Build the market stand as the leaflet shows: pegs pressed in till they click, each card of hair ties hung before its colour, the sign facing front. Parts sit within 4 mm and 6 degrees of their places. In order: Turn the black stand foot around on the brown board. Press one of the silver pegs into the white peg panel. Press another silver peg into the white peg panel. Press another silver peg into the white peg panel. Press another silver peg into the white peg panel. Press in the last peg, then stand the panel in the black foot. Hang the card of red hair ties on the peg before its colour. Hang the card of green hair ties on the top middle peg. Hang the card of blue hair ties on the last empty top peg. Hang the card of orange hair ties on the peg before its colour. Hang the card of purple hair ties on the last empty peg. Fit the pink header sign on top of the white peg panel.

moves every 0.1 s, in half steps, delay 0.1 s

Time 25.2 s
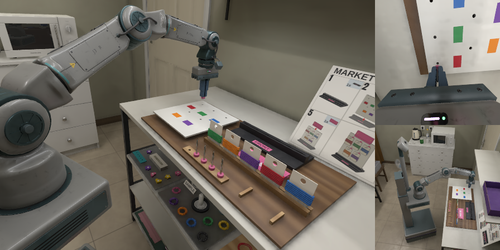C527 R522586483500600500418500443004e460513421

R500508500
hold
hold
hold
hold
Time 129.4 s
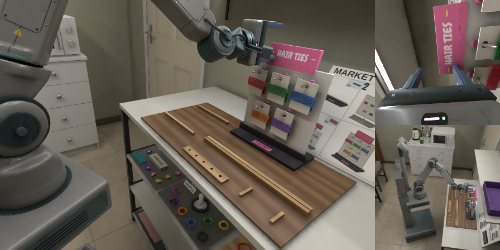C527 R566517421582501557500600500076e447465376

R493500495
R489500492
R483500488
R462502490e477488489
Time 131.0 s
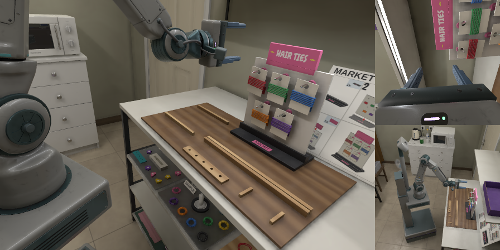C527 R540519418582500557500600500076e432457362

hold
hold
hold
hold
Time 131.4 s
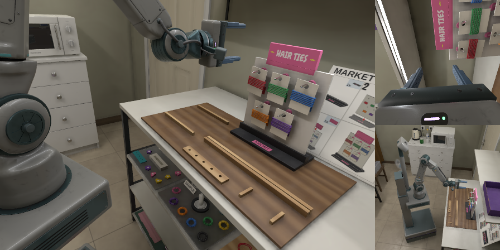C527 R540519418582500557500600500076e432457362

hold
hold
hold
hold
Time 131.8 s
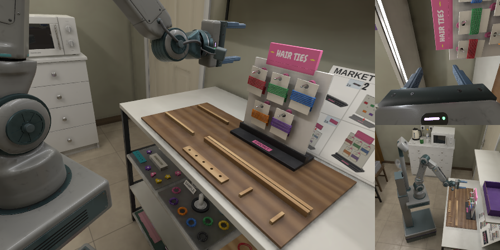C527 R540519418582500557500600500076e432457362

done
